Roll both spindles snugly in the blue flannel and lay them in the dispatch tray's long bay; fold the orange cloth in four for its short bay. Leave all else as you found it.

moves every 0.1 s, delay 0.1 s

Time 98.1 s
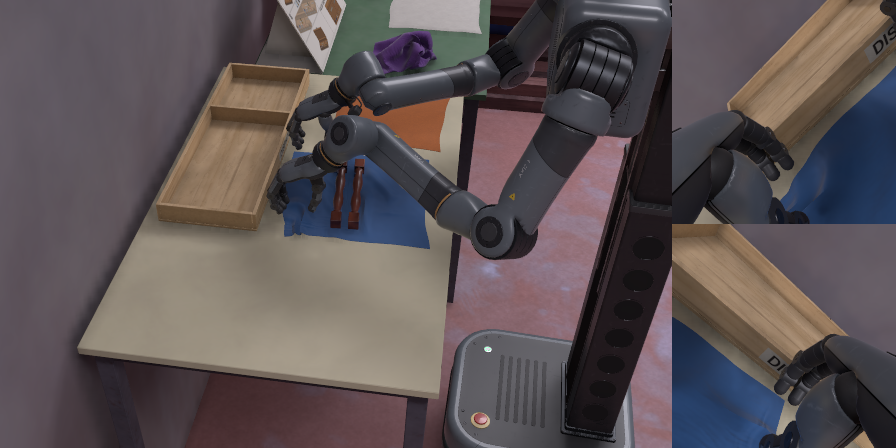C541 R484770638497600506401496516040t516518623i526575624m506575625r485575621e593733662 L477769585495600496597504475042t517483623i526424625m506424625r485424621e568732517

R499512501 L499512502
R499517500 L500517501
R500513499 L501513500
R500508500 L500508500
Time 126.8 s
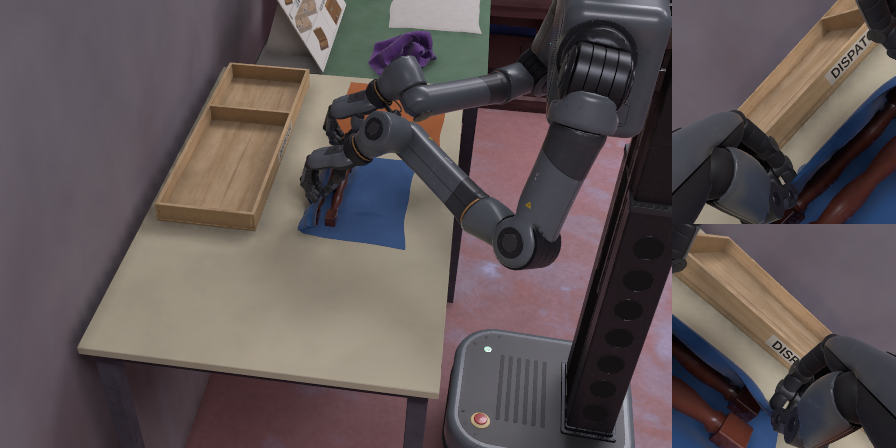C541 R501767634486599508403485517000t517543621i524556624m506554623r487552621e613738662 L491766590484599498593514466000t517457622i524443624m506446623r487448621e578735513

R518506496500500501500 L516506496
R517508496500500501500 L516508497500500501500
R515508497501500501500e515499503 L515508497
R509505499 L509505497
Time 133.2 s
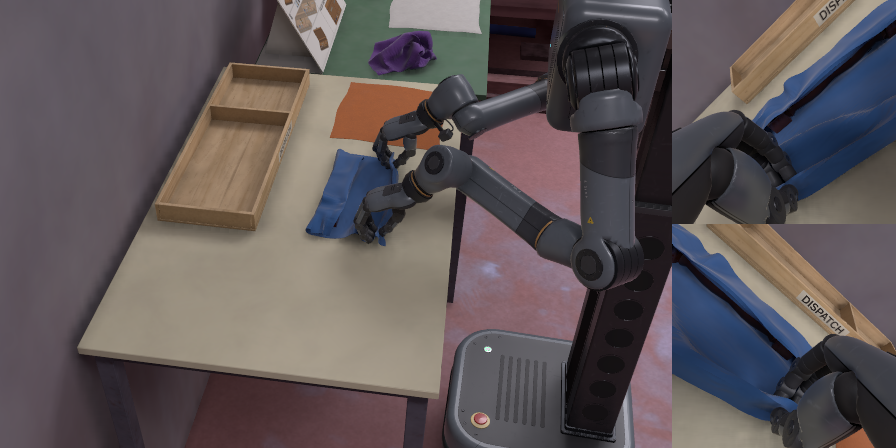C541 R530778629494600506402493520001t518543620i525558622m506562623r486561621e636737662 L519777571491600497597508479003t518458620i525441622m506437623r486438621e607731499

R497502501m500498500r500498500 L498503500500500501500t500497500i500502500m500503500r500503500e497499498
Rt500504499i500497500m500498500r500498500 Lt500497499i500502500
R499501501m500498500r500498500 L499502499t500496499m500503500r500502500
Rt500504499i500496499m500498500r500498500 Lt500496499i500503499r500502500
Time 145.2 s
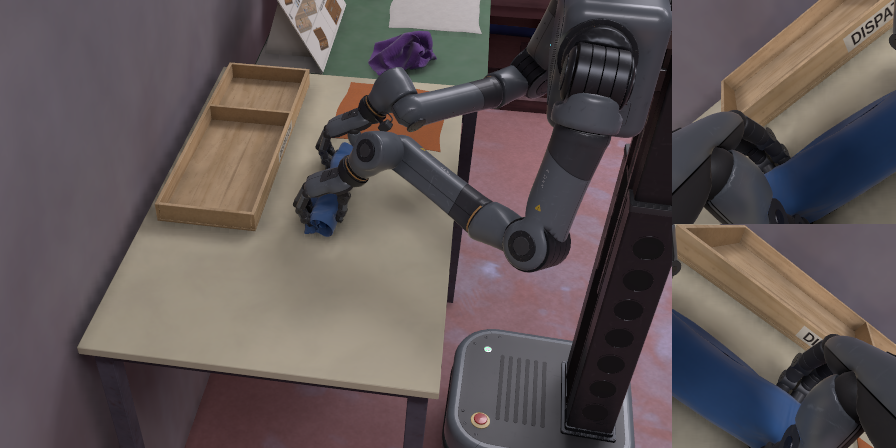C541 R499776627496600497402496519045t516509624i526570625m506570625r486563621e607738659 L490775583497600505598504481045t516487624i526426625m506426625r486433621e582736515

hold
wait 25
R498496501 L498496500
R496488502 L495488501
R490480504 L490480503
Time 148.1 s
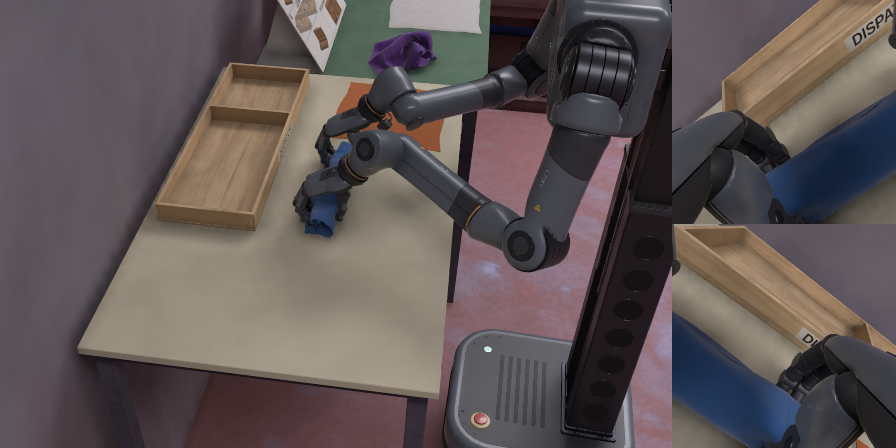C541 R499775627496600497402497519046t516509624i526571625m506571625r486563621e607738659 L490774583498600505598503481046t516487624i526425625m506425625r486433621e581736515

R484475507500499501500m500492498 L485475506e481496504
R479478516 L480477515500499501500e475495512
R474483525501499501500 L475483524500499502500
R470488529501499501500 L472488528500499502500
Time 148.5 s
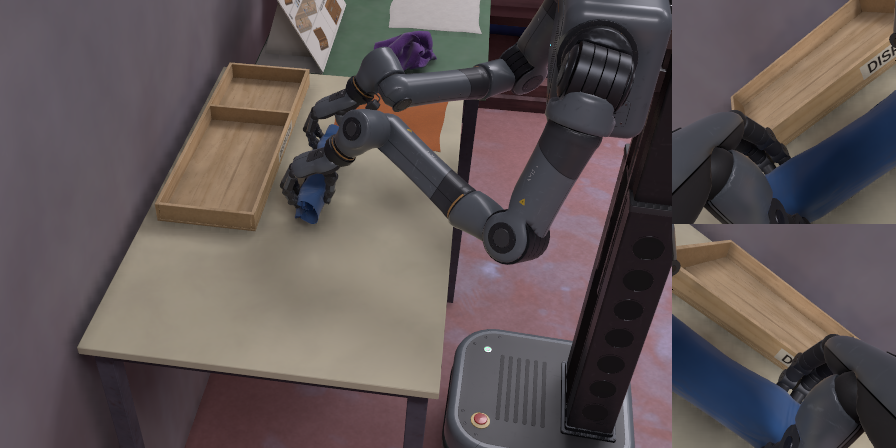C541 R491765632496600497402496518046t516509624i526571625m506571625r486563621e601736661 L483765588498600505598503482045t516487624i526425625m506425625r486433621e573735518

R468490527500498502500 L470490526501499502500
R464493520e473486508 L465493519501499502500
R460496512501500502500 L460497511
R457499508 L457499507
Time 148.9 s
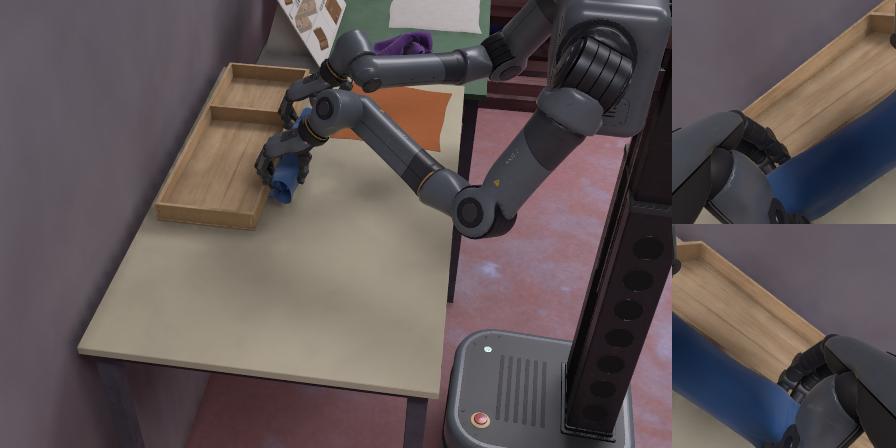C541 R476762643495600496401495516045t516509624i526571625m506571625r486563621e590731665 L468761598496600505599505484045t516487624i526425625m506425625r486433621e561731529

R456500507t502521498i499489498r500499500 L456500505501500502500
R457500507500500502500 L457500506r500501500
R460502507 L459502506500500502500
R469510505501500503500i499488497m500491497e475478493 L469510504500500503500
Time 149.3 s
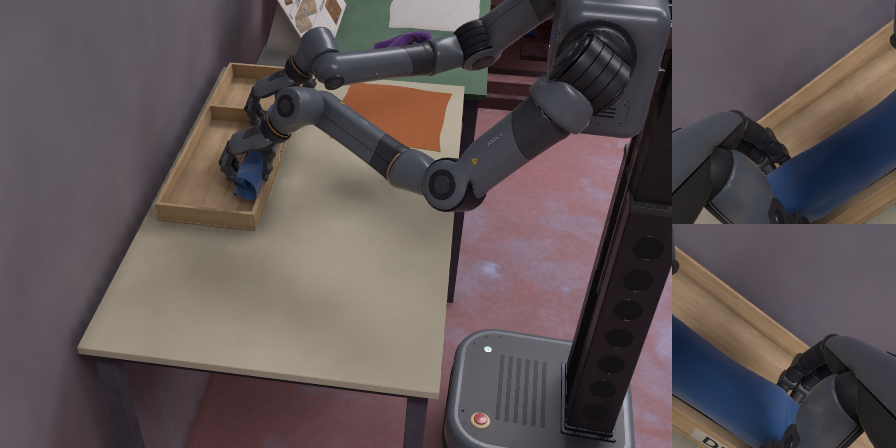C541 R457762645494600496402495516044t516510624i526570625m506571626r486563621e574721661 L450761601496600505599505484044t516486624i526426625m506425625r486433621e549723538

R479518503e483483497 L479519502e488487508
R485521503 L485522502501500503500e489488505
R486520503500500502500 L485519501e491489509
R487515502 L486515500
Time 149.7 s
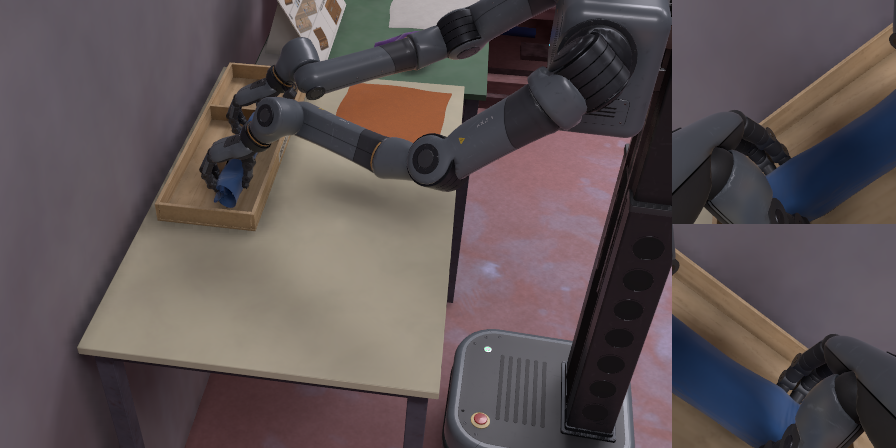C541 R447770647492600497402493516044t516510624i526570625m506571626r486563621e565713658 L440769603493600505598508484044t516486624i526426625m506425625r486433621e542715544

R488510502 L488511500
R493505502 L493506500
hold
hold
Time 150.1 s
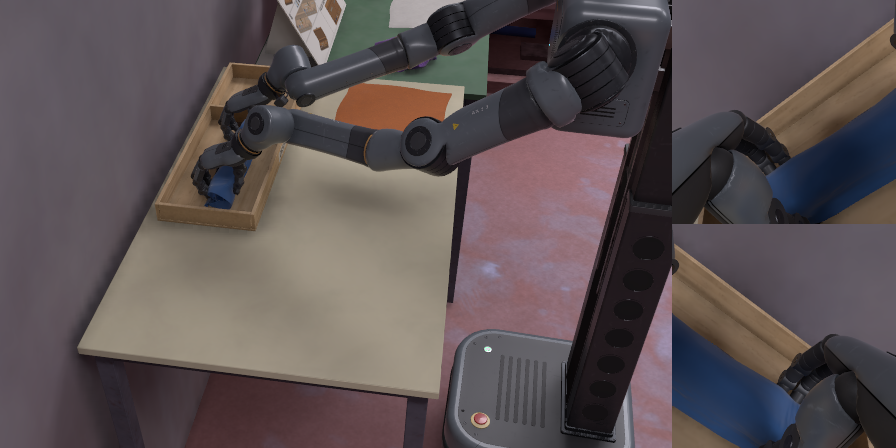C541 R443774648492600497402492516044t516510624i526570625m506571626r486562621e559707651 L436773603493600506598508484044t516486624i526426625m506425625r486434621e539711550

hold
hold
hold
hold
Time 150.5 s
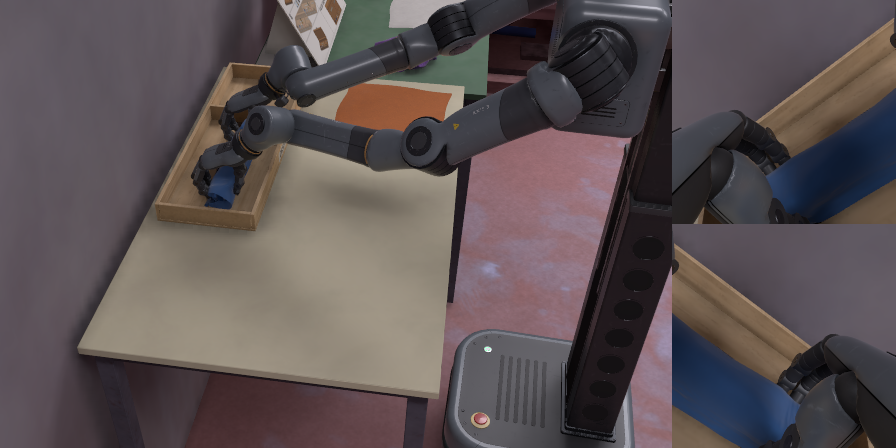C541 R443774648491600497402492516044t516510624i526570625m506571626r486562621e559707651 L436773603493600506598508484044t516486624i526426625m506425625r486434621e539711550

hold
hold
hold
hold
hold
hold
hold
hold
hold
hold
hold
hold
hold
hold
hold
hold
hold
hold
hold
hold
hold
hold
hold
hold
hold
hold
L500501499
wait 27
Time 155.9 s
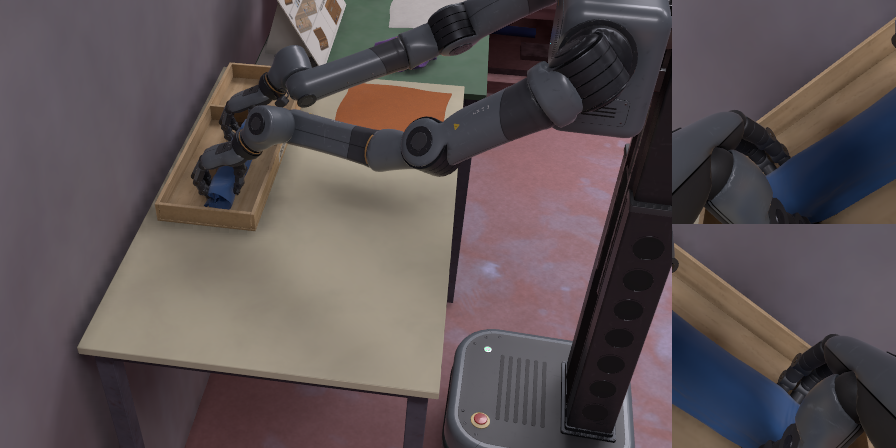C541 R444774648491600497402492516043t516510624i526570625m506571626r486562621e559707651 L436773603492600506598508484044t517486624i526426625m506425625r486434621e539711550

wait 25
Ri499489498m500492498 Lr500499500
Rt501514499i500496499m500498498r499506500 Lt501488499i500505499m500502499r500495500
Rt500506500i501506500m500506499r499511500 Lt500497500i500497500m500496500r499488500
Rt500501500i501511500m500511499r499516500 Lt500502500i501493500m500493500r499486500
Ri501511500m500510499 Lt500504500i501493500m500493500
